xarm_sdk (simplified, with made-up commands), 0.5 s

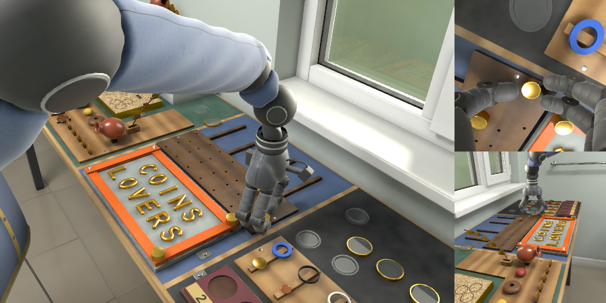R 728 1 8, 0 1 -100, -56 -83 -1, 29, tips 0 -27 158, 15 25 160, -15 25 160. Base. Camera 596 -680 623, 6 83 -55, 100 -6 2
arm.set_servo_cartesian([728.1, 1.4, 8.4, -179.5, 0.1, -34.4])
arm.set_gripper_position(163)
arm.move_thumb(0.0, -26.6, 158.3)
arm.move_index(15.2, 25.2, 159.8)
arm.move_middle(-15.2, 25.1, 159.9)
base.move(0.0, 0.0, 0.0)

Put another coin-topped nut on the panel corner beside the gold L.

arm.set_servo_cartesian([727.3, 2.7, 2.9, -179.5, 0.0, -34.3])
arm.set_gripper_position(132)
arm.move_thumb(0.0, -22.6, 158.3)
arm.move_index(15.2, 21.3, 159.8)
arm.move_middle(-15.2, 21.1, 159.9)
base.move(0.1, 0.0, 0.0)
